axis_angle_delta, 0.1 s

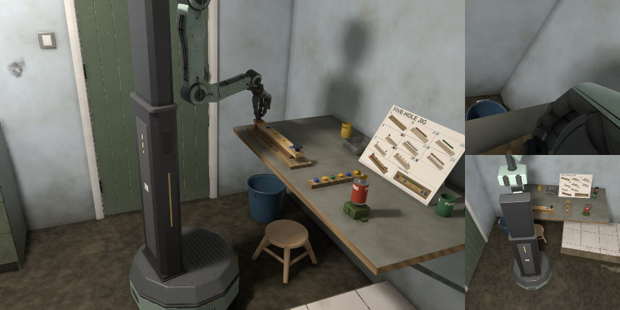R 519 103 103, 2 1 -100, 90 43 2, 28, tips 18 29 148, 31 78 150, 8 75 149, -13 52 67. Base. Camera -721 -1588 854, 48 76 -43, 85 -53 2

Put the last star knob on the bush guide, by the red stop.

position: 0.0 0.1 -0.2; rotation: 0.01 -0.04 -1.00 12.5; gripper: 1.3; thumb: 0.6 3.2 -1.0; index: -0.4 -2.0 -0.7; middle: 0.0 -1.1 -0.4; ring: 0.0 0.0 0.0
base: 0.0 0.0 0.0
